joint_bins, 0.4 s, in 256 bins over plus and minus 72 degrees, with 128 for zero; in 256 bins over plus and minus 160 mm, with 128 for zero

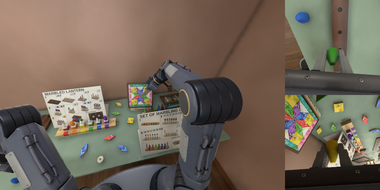R joints -51 29 -65 87 43 71 93, 518 -130 323, 24 51 -82, -90 43 0, 24. L joints 12 44 -66 89 39 54 -10, 328 581 70, 0 0 -100, 95 -31 0, 24. Torso joints 574. Base. Camera 54 -17 734, 72 -16 -67, -21 -98 0

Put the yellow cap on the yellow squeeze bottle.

128 128 128 128 128 128 128 43 128 128 128 128 128 128 128 44 128 128 222 128
